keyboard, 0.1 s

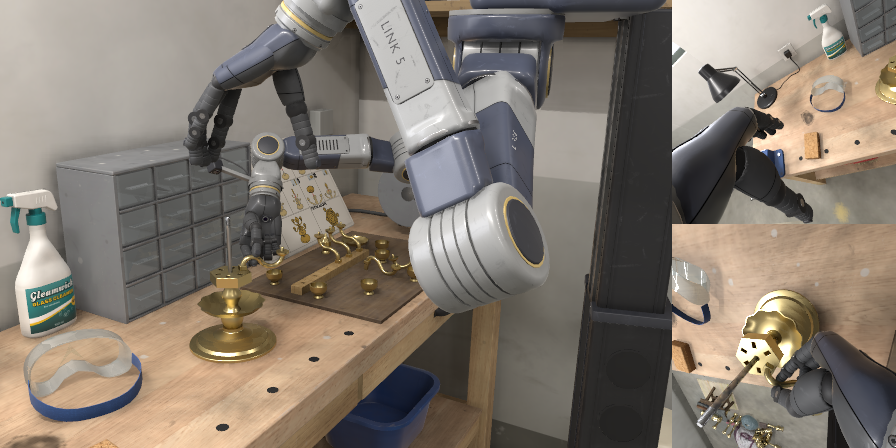R -142 378 1108, 17 23 -96, -25 95 19, 0, tips 16 37 124, 16 56 125, 7 45 63, -10 43 56, -22 42 51. L -82 122 694, 0 100 0, 96 0 -28, 96, tips 15 12 123, 21 -106 124, 4 -106 125, -13 -107 122, -28 -104 102. Base. Camera 536, 0 28 96, 100 0 0

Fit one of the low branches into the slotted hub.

R> f1 w1 thumb -2 -6 3 index -1 7 3
